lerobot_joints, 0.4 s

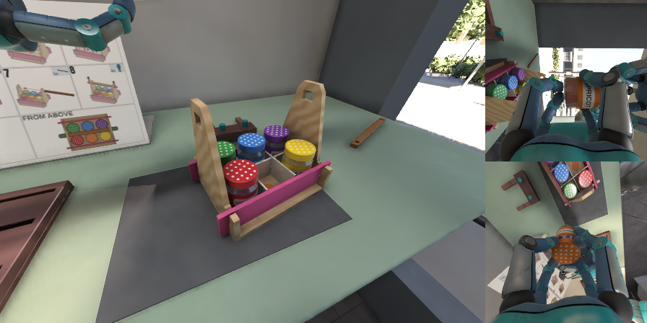R joints 120 37 -81 95 -61 86 153, 387 -19 274, 3 2 -100, -33 94 1, 35, tips 0 -23 121, 23 0 121, 0 25 122, -25 0 123. L joints 60 53 -66 124 -4 0 -58, 388 -19 215, 16 -99 -1, 70 11 70, 33, tips 0 35 122, 12 0 117, 0 -12 116, -36 0 121. Torso joints 398. Base. Head -24 38. Camera 156 -35 185, 72 -32 -62, -40 -92 0
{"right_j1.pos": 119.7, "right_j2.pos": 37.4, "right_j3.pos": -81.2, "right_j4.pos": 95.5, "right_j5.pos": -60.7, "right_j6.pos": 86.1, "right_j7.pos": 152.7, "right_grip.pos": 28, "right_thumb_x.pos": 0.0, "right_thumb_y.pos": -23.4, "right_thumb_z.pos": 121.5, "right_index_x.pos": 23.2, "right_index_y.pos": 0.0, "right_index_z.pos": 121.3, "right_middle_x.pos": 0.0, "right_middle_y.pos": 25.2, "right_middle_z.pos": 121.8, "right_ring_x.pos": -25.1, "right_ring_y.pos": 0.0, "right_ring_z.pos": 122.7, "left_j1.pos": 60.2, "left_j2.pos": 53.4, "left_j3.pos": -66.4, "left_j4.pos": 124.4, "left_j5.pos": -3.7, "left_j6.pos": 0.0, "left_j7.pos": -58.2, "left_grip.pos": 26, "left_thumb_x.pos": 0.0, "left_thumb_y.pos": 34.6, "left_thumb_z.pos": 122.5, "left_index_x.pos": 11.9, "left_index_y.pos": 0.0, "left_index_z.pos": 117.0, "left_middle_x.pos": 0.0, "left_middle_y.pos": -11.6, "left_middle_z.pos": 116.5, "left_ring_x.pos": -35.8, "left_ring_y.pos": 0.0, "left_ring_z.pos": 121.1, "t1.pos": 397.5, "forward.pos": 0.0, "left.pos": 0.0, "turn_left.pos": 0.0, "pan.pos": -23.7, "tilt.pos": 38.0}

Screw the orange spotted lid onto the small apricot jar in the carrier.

{"right_j1.pos": 119.4, "right_j2.pos": 37.6, "right_j3.pos": -80.8, "right_j4.pos": 95.7, "right_j5.pos": -61.2, "right_j6.pos": 86.2, "right_j7.pos": 150.6, "right_grip.pos": 16, "right_thumb_x.pos": 0.0, "right_thumb_y.pos": 7.7, "right_thumb_z.pos": 101.1, "right_index_x.pos": -18.5, "right_index_y.pos": 0.0, "right_index_z.pos": 88.3, "right_middle_x.pos": -2.0, "right_middle_y.pos": -18.0, "right_middle_z.pos": 88.8, "right_ring_x.pos": 18.5, "right_ring_y.pos": 0.0, "right_ring_z.pos": 87.6, "left_j1.pos": 59.2, "left_j2.pos": 53.3, "left_j3.pos": -65.8, "left_j4.pos": 125.3, "left_j5.pos": -4.0, "left_j6.pos": -1.6, "left_j7.pos": -58.5, "left_grip.pos": 30, "left_thumb_x.pos": 0.0, "left_thumb_y.pos": 38.2, "left_thumb_z.pos": 122.1, "left_index_x.pos": 14.7, "left_index_y.pos": 0.0, "left_index_z.pos": 117.2, "left_middle_x.pos": 0.0, "left_middle_y.pos": -14.6, "left_middle_z.pos": 116.9, "left_ring_x.pos": -38.4, "left_ring_y.pos": 0.0, "left_ring_z.pos": 121.4, "t1.pos": 397.5, "forward.pos": 0.0, "left.pos": 0.0, "turn_left.pos": 0.0, "pan.pos": -23.8, "tilt.pos": 38.0}
